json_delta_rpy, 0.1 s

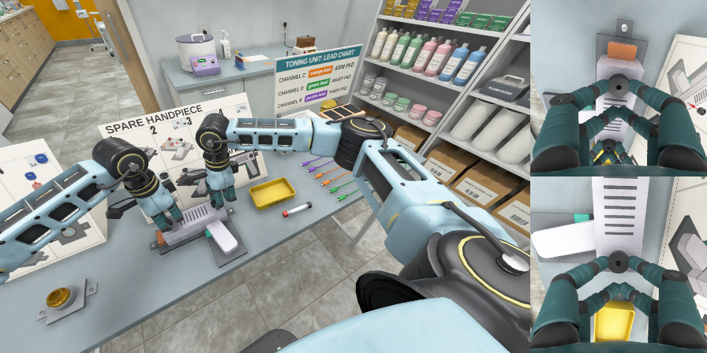R 494 -102 76, -1 10 -100, 100 4 0, 19, tips 19 -18 131, 19 18 131, -19 7 127, -19 -5 127. L 495 35 79, 1 -9 -100, 99 13 0, 18, tips 19 17 131, 19 -17 131, -19 -6 127, -19 6 127. Base. Camera 125 -40 535, 61 -34 -72, -49 -87 0

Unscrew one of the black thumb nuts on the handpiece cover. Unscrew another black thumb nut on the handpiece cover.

{"right": {"position": {"x": 3.0, "y": 1.5, "z": 0.0}, "rotation": {"roll": -0.6, "pitch": -0.2, "yaw": 9.3}, "grip": 0.04}, "left": {"position": {"x": 2.4, "y": 2.2, "z": -1.0}, "rotation": {"roll": 0.5, "pitch": 0.3, "yaw": 9.7}, "grip": 0.03}}
